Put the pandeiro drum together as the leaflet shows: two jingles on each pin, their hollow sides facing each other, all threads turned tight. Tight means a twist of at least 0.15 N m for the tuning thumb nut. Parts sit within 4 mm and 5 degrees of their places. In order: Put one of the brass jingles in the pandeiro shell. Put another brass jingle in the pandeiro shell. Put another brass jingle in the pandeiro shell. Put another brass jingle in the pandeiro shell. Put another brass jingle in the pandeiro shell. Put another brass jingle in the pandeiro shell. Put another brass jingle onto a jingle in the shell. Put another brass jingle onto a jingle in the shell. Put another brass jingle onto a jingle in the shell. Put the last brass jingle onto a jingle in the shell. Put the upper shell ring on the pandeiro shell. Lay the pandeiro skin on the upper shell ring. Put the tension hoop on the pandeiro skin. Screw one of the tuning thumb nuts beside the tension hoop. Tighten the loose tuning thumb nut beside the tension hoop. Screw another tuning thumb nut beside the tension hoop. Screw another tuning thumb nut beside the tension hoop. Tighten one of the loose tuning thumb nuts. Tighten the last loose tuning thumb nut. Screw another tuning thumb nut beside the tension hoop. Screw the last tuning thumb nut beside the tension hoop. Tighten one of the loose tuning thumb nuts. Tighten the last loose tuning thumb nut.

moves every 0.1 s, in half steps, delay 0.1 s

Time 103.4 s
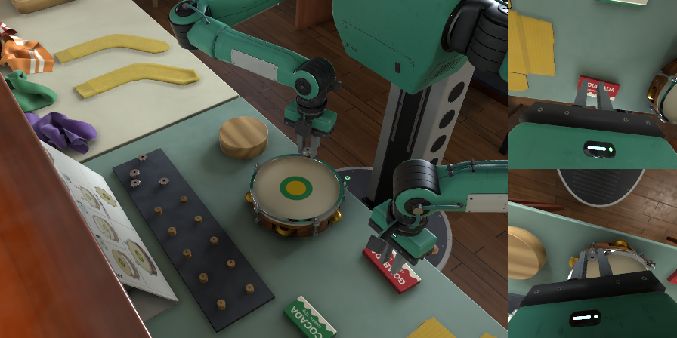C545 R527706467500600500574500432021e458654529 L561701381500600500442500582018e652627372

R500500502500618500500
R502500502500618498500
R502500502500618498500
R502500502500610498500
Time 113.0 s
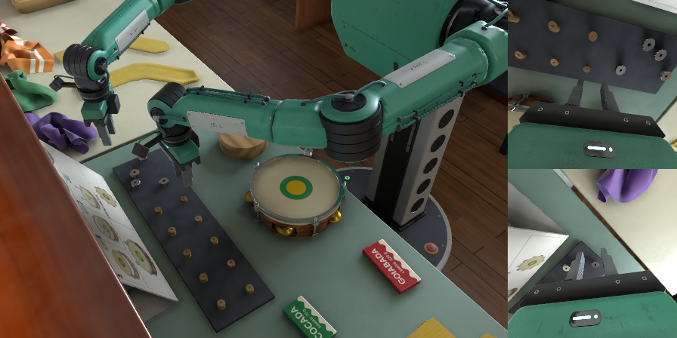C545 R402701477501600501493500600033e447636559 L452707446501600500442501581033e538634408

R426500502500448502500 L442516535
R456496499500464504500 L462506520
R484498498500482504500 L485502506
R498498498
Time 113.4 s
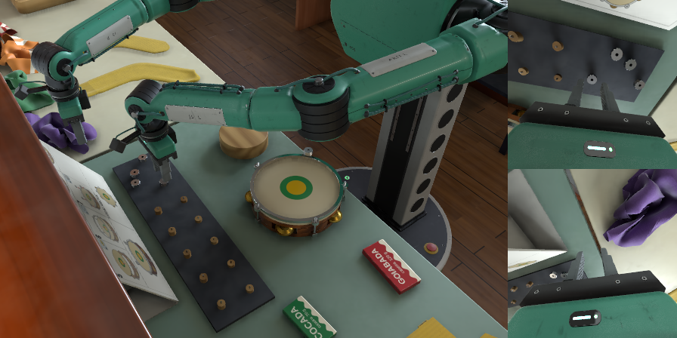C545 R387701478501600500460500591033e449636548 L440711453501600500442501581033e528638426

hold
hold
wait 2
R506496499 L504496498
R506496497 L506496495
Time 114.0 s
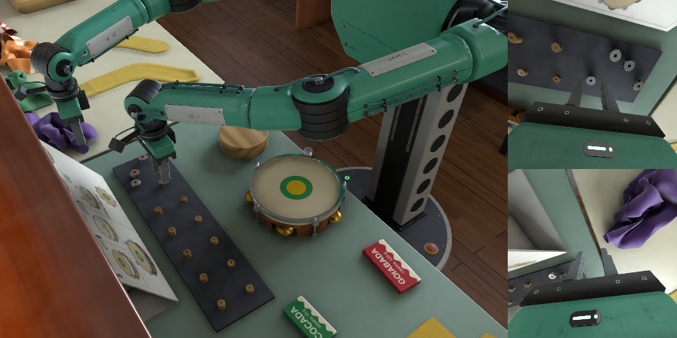C545 R386701478500600500459500591033e449636547 L440711453500600500442500581033e528638427

hold
hold
hold
L504510502
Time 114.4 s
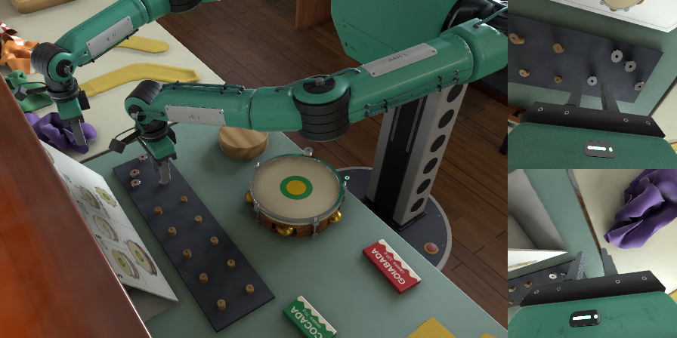C545 R387701477500600501459500591033e449636547 L440710452500600500442500581033e528638426

L506522501
L506526501
L504524500
L504520500
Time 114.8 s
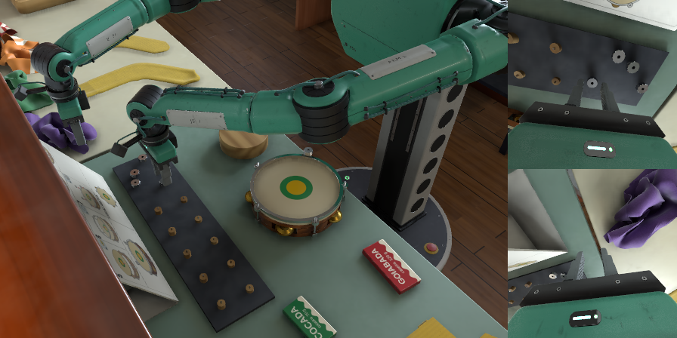C545 R387701478500600500459500591033e449636547 L440714452500600500442500581033e528640427

L504516500
hold
L504500500502500500481
hold
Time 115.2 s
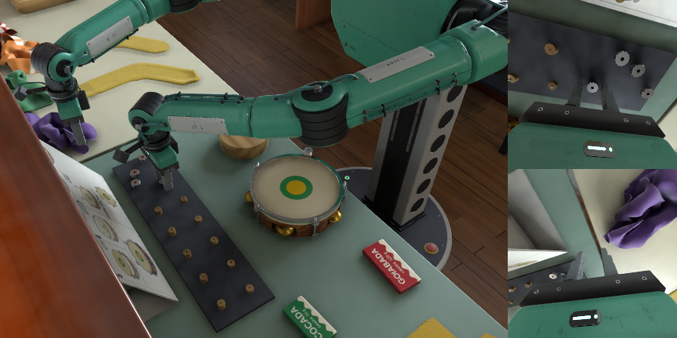C545 R387701477500600500459500591033e449636547 L440718452500600500442500581033e528643428

L504498500
hold
L502496500
L502486500
R506496499 L506472501500500500490
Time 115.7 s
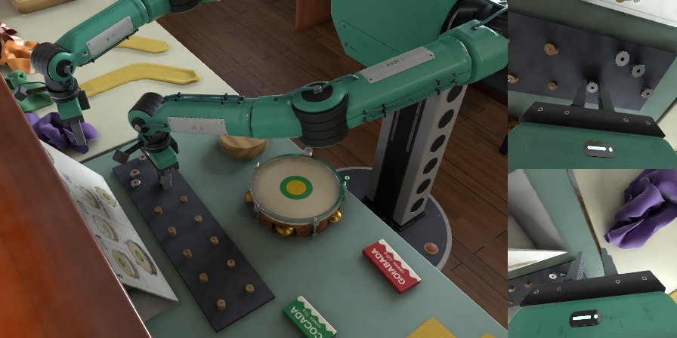C545 R387701478500600500459500591033e449636547 L440718452501600500442500581021e528643428

R512496497500506500500 L514456498
R517496494500512500500 L528444497500498500500e510464467
R527496491500518500500 L559440491500494500500
R535496486500526500500 L591444488500492500500
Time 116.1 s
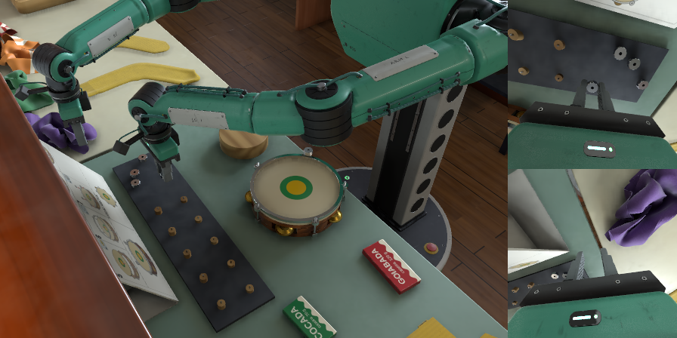C545 R388701477500600500463500593033e449636547 L443710452500600500441500581021e530638423

R542496483500532500500 L613458485502490500500
R548498480500536500500 L623474484502490498500
R550500480500540500500 L623488484500490498500e569480420
R552500478500542500500 L625494484500488498500
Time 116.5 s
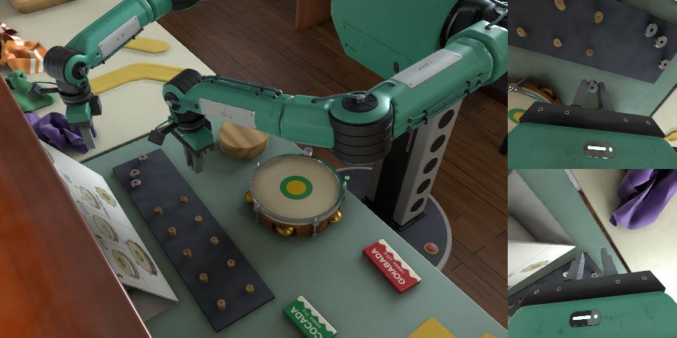C545 R397701473500600500489500599033e448637551 L467701449499600500435499576021e547629397

R552498478500540500500 L623496484502488498500
R554496478500542500500 L625496484502490498500
R552502480500540498500 L623498484500490498500
R548508480498540498500 L623498484500490498500e577492451
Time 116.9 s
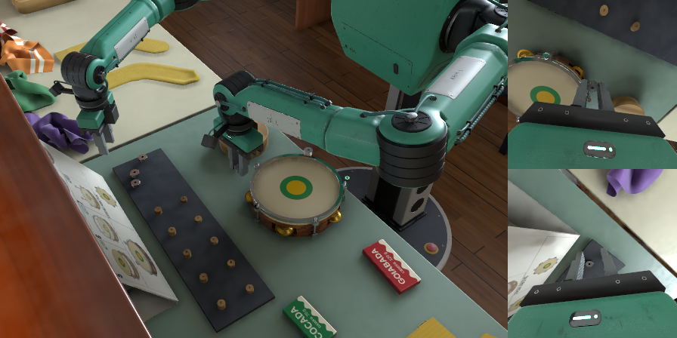C545 R408701468500600501520499598033e448637552 L493700445499600500429499571021e564627383

R542516481498542500500 L623498484500490498500
R537522486500542500500 L623496484500490498500
R529528489500536498500 L625498484500488498500
R521524492500526500500 L621498484500488498500
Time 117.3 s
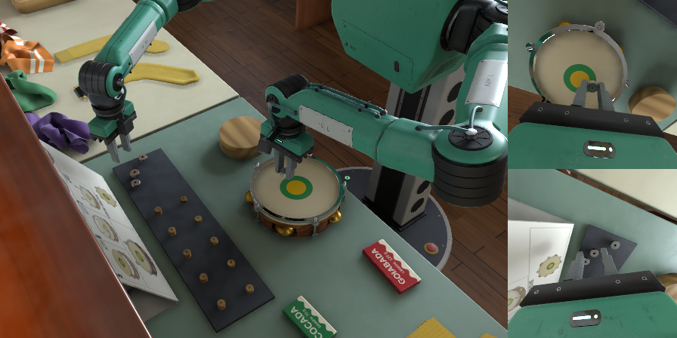C545 R416705464500600500545500589033e448639551 L516700442499600500425500566021e578626375

R517518494500516500500 L613500485500490498500e593498469
R518512496 L603502488500492498500e586496476
R514508496 L576506491500494498500
R510504499 L546510495500496498500
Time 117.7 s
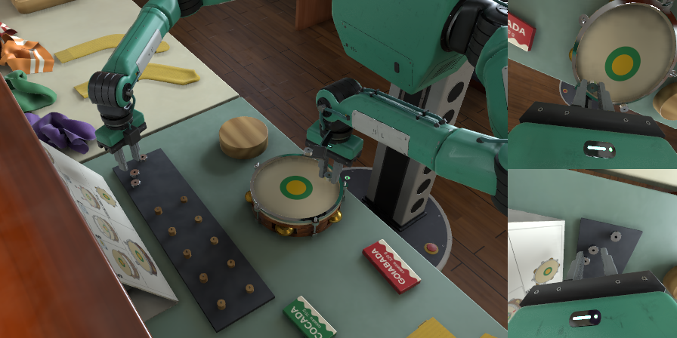C545 R420709462500600500557500582033e449641550 L540700439500600500420500560021e598626369

R504502500 L522508497
hold
hold
hold
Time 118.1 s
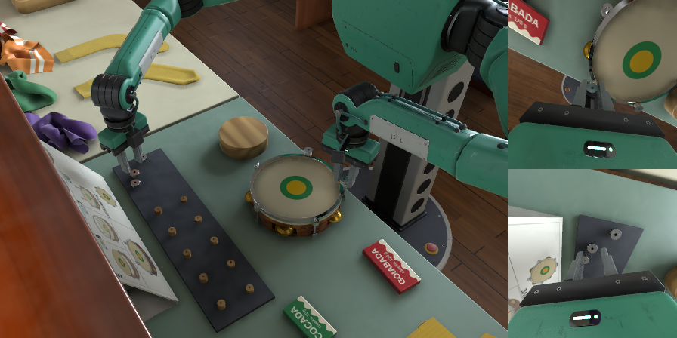C545 R421710462500600500557500582033e449642550 L546702438500600500419500559021e603627368

hold
hold
R500498504 L500498504
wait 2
R500498502 L500500502
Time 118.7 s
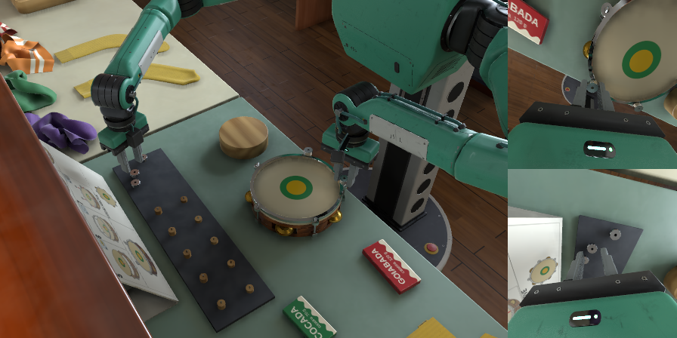C545 R420710462500600500557500582033e449642550 L546701438500600500419500559021e603627368

hold
R500500502
R502510502
R502522500
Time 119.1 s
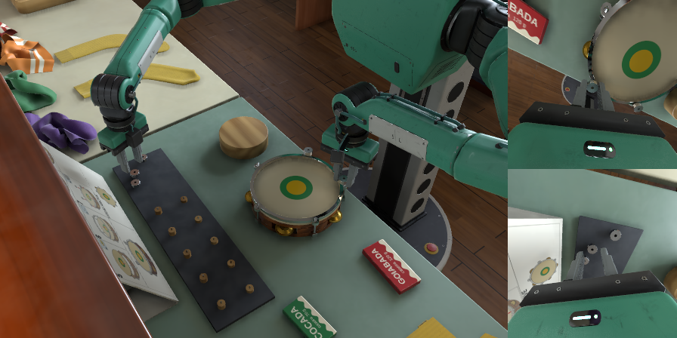C545 R420711462500600500557500582033e449642550 L546702438500600500419500559021e602627368

R502526500
R502524500
R502520502
R502516502
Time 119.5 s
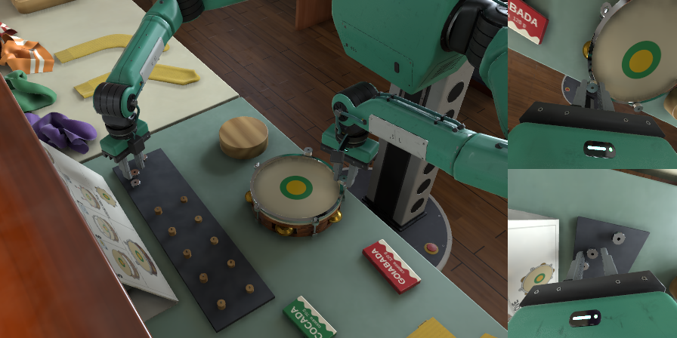C545 R420717462500600500557500582033e450644549 L546702438500600500419500559021e602627368

hold
R500500500500502502481
hold
R502498502500500500500
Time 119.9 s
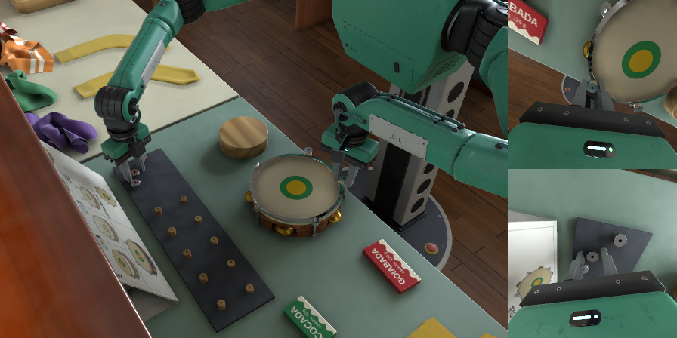C545 R420718462500600500557500582023e450645549 L546702438500600500419500559021e602627368

R502498502
R502496502
R502486502
R502472500498498500490
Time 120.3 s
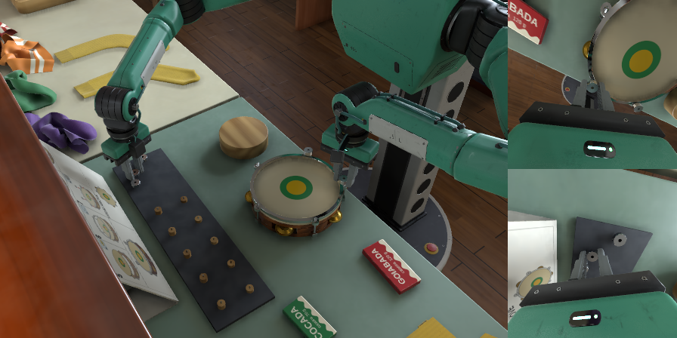C545 R421718462500600500557500582021e450645549 L546702438500600500419500559021e602627368

R508454497498494500500
R523440491500486500500
R554436476502468500500
R584440460500450500500
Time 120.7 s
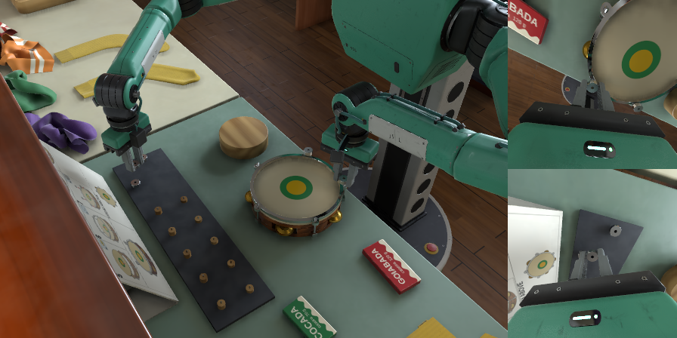C545 R426706459500600500546500589021e449640549 L546702438501600500419500559021e602627368

R603460450500440500500
R611480447500438500500
R614492445500440500500
R612494445500440500500
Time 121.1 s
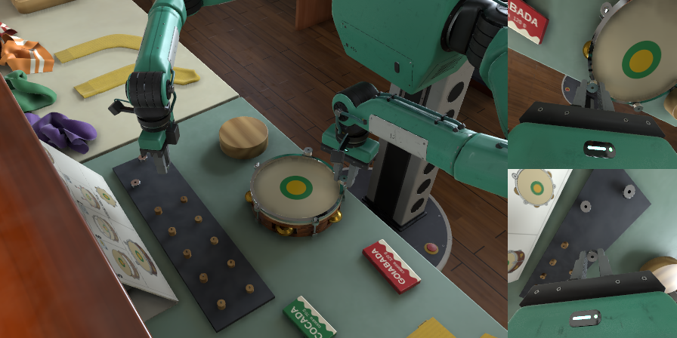C545 R446701449500600500508500600021e450638543 L546702438500600500419500559021e602627368

R612494445500440500500
R614494445500440500500
R614496445500440500500
R612496445500440500500
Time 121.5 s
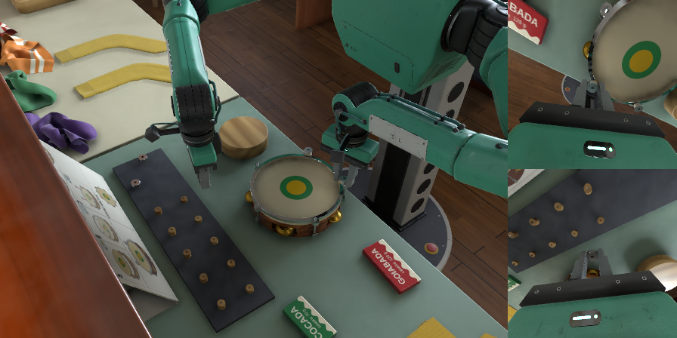C545 R470700436500600500464500593021e454638530 L546702438500600500419500559021e602627368

R605496450500446498500
R593498455500454498500
R569506468498464500500
R544512481498474500500
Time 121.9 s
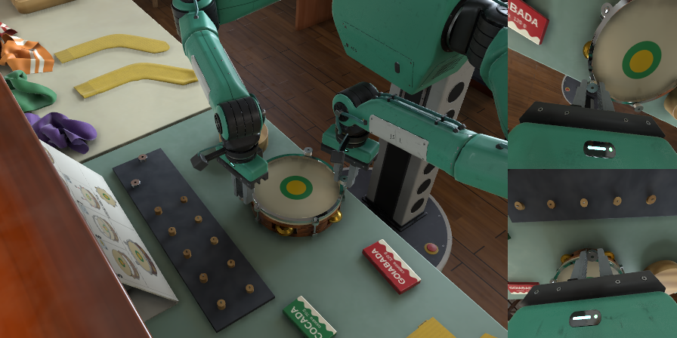C545 R491700425500600500431500573021e462638515 L546702438500600500419500559021e602627368

R521508494
R506500499500496500500
hold
hold
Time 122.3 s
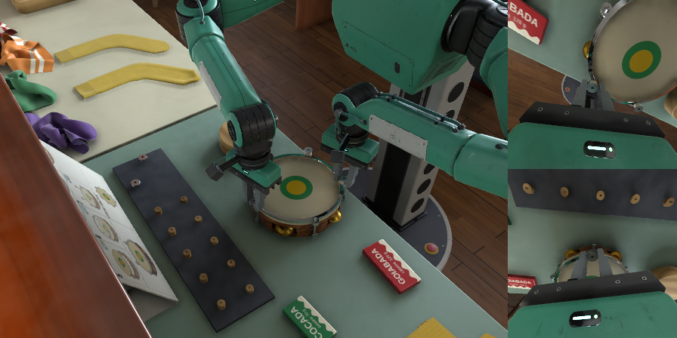C545 R495702423500600500425500566021e465639511 L546702438500600500419500559021e602627368

hold
R503500506 L503500506
R507502511 L505500511
R508502513 L508500513
R507500511 L507500511
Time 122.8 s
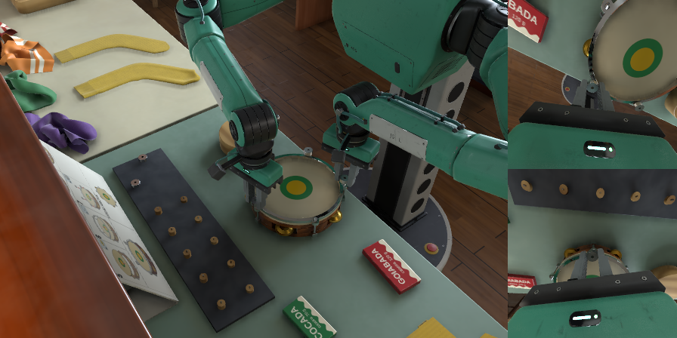C545 R496702424500600500425500567021e465639511 L547702439500600500419500559021e602627368

R507500511 L507502511
R505502507 L505504507
R500504504 L500504504
R498506500 L498506500
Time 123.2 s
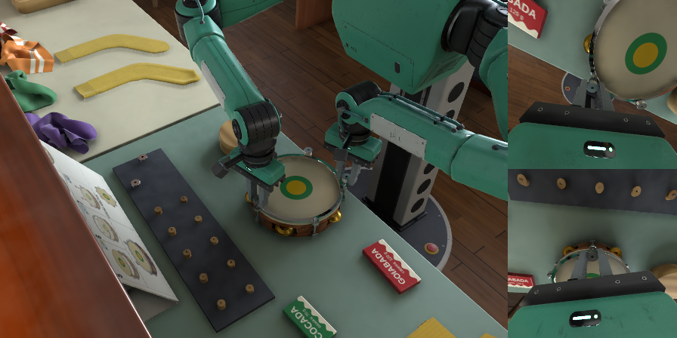C545 R497703425500600500425500567021e464639512 L548703440500600500419500559021e601628368

R498508500 L498506500
R498508502 L500506502
R500506502 L502508504
R500508502 L500510504
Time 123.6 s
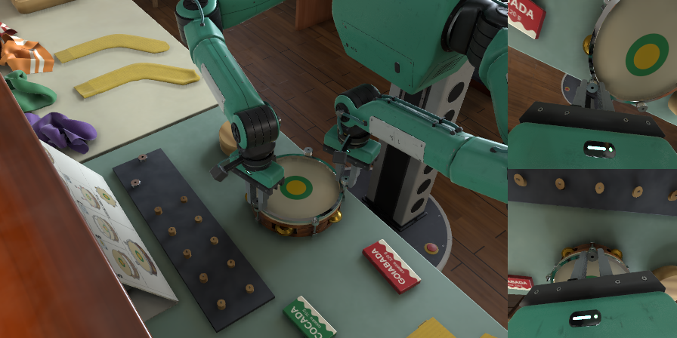C545 R496705425500600500425500567021e465640512 L547704440500600500419500559021e601629368

R500510504 L500508502
R500506502498512500500 L500506502500506500500
R498504502500530500500 L502504502500518500500
R498504502500560500500 L500504502500550500500
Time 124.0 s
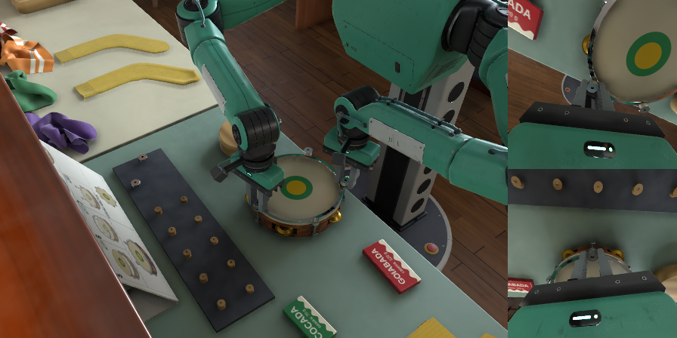C545 R497706425500600500432500574021e465641512 L547706440500600500423500563021e601630368

R498504504500592498500 L500504502500588500500e494484499
R498504504500612498500 L500504502500610502500
R498504504500618500500 L500504502500618502500
R500504504500618500500 L502504502500620500500e494484501
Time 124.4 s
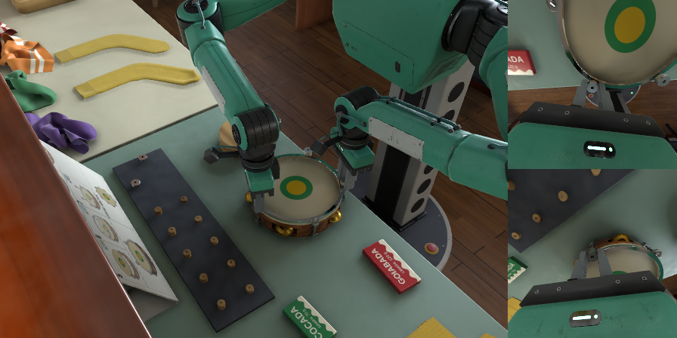C545 R497706425500600500490500600021e465642512 L547706440500600500474500597021e600627368

R500504504502620500500 L502504502500620500500
R498504504502618498500 L500506502500618500500e488482503
R500504504500620498500 L500506502500618502500
R500504504500618500500 L500506502500616502500e492482503
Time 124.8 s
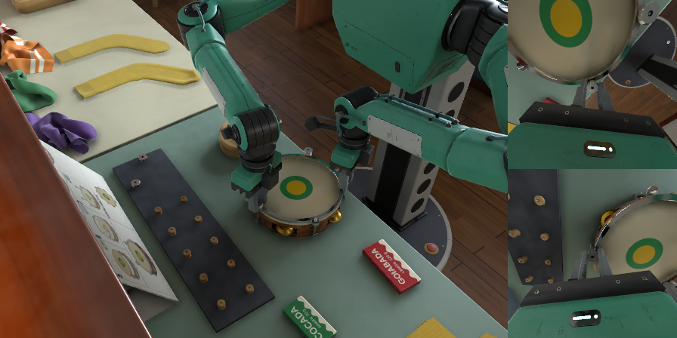C545 R497706425500600500578500563021e465645513 L547706440500600500567500574021e598622369

R500504504502618500500 L502506502500618500500
R500504504502618500500 L502506502498618500500
R500504504502620500500 L502506502498620502500e489482505
R500504504502618498500 L502506502500618502500
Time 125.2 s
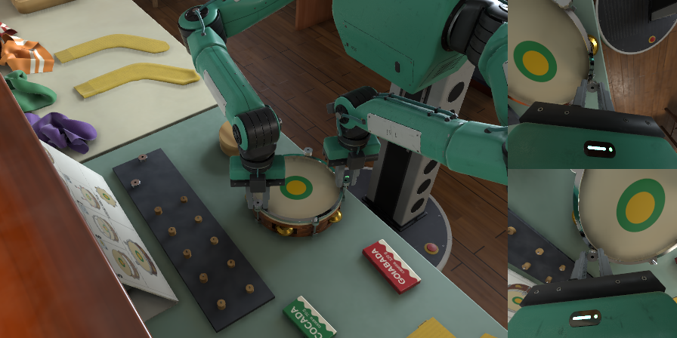C545 R497706425499600500598501481021e466648513 L547706440500600500600500497021e596618369

R498504502500618498500 L502506504500618500500
R498504502502618500500 L502506504498618500500
R498504502502620500500 L502506504500620500500e490482503
R498504502500620500500 L502506504500620500500
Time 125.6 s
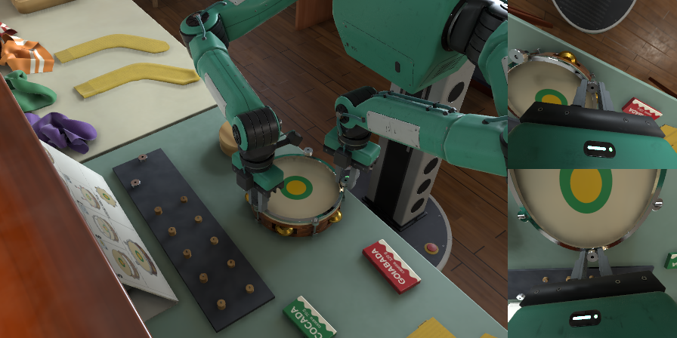C545 R497706425500600501548500412021e467652513 L547706440500600500562500421021e595614370

R498504502500618500500 L502506504500618500500e489480505
R498504502500620498500 L502506504500620500500
R498504502500620498500 L502506504500620500500
R498504502502618500500 L502506502500618500500e491484505
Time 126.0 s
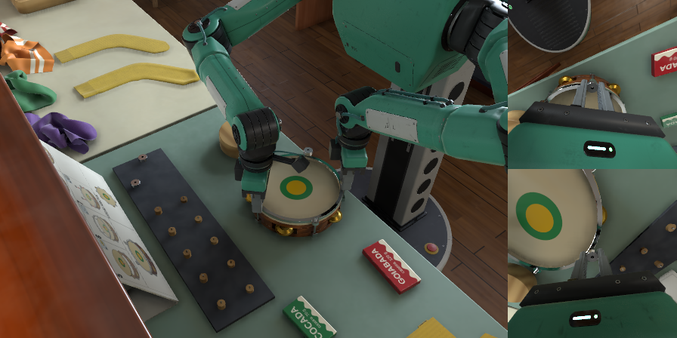C545 R497706425500600500475500403021e468655513 L547706440500600500490500400021e593610371

R498504502502618500500 L502506502500618500500
R498504502502590500500 L502506502500590500500
R498504502500542500500 L502506502500542500500
hold
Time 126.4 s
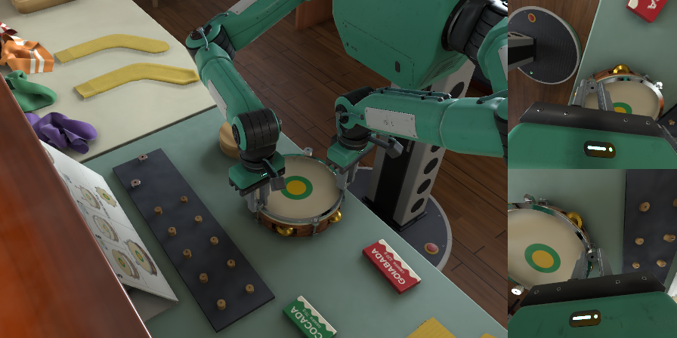C545 R497706425500600500417500444021e469660513 L547706440500600500427500432021e592606373

R498504504500502500500
R500498502500500500500 L500498502
hold
hold
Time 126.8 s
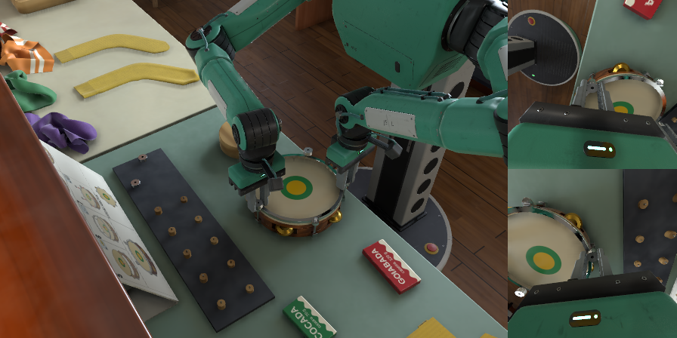C545 R497706425500600500417500445021e469660513 L547706440500600500427500432021e592606373

hold
hold
R500498502500500500510 L500498502500500500510
hold
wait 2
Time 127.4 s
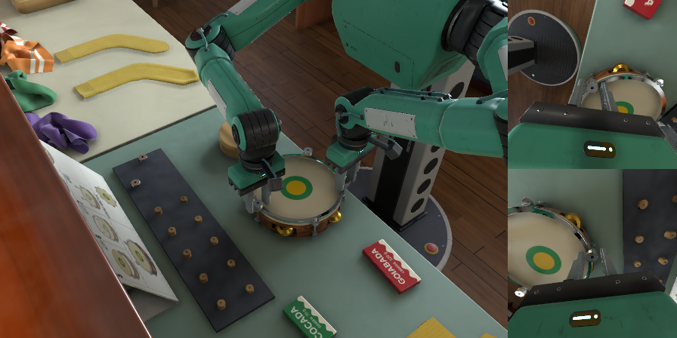C545 R497706425500600500417500445031e469660513 L547706440500600500427500432031e592606373

R500500504500478500500 L500500504500478500500
R500502504500434500500 L502504504500434500500
R498502504500398500500 L504504504500398500500
R500500504498386500500 L502500502500384498500e506520495
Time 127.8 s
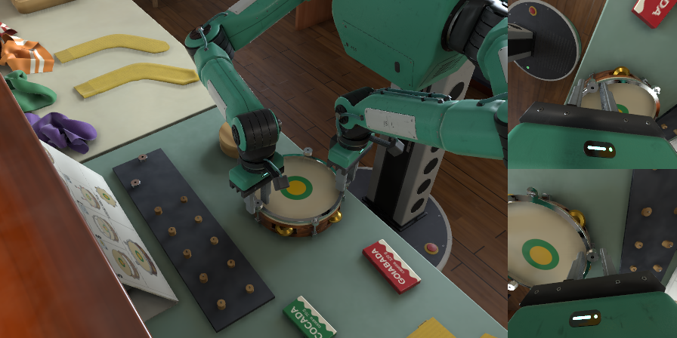C545 R497706425500600500431500428031e469659513 L547706440500600500444500417031e592608372

R500498504498382500500 L500498502500382498500
R500496504498382500500 L498498504500384500500
R498496502500382502500 L500498504500382500500
R500498502500382502500 L502498502500382498500e504514498
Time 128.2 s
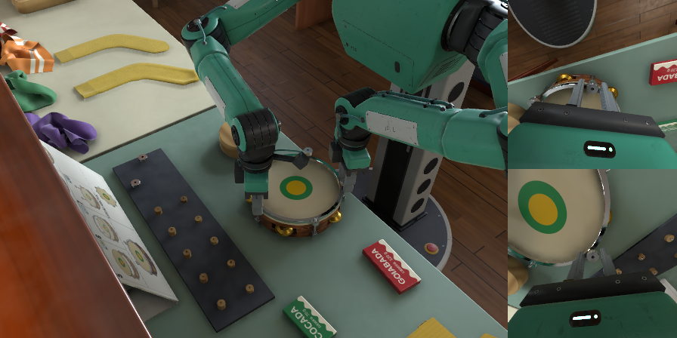C545 R497706425500600501521500402031e467652513 L547706440500600500536500407031e595614370

R500498502498382500500 L500498502500382498500
R500498504498382500500 L498496502498382498500
R500496502498382500500 L500496502500382498500
R500496502500384500500 L502498502500384500500
